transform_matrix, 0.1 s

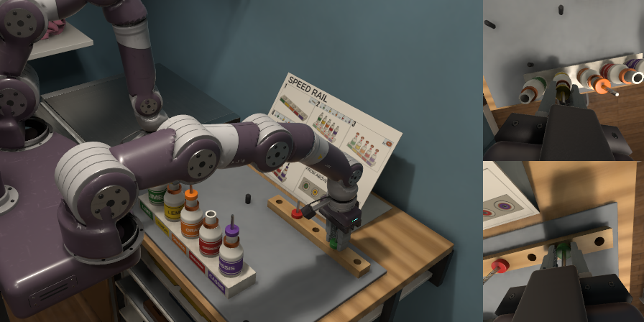R 626 -240 902, 9 -1 -100, -8 -100 0, 29. L 364 76 1027, 24 -9 -97, -35 -94 0, 29. Base. Camera -188 -831 1806, 53 63 -57, 78 -62 4
right matrix: 0.993 -0.078 0.089 0.626 -0.078 -0.997 -0.007 -0.240 0.089 0.000 -0.996 0.902; gripper: 0.029
left matrix: 0.905 -0.349 0.243 0.364 -0.337 -0.937 -0.090 0.076 0.259 -0.001 -0.966 1.027; gripper: 0.029
base: 0.000 0.000 0.000

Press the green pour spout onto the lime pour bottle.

right matrix: 0.993 -0.079 0.088 0.627 -0.078 -0.997 -0.007 -0.240 0.089 0.000 -0.996 0.901; gripper: 0.019
left matrix: 0.907 -0.349 0.236 0.364 -0.338 -0.937 -0.087 0.076 0.252 -0.001 -0.968 1.026; gripper: 0.047
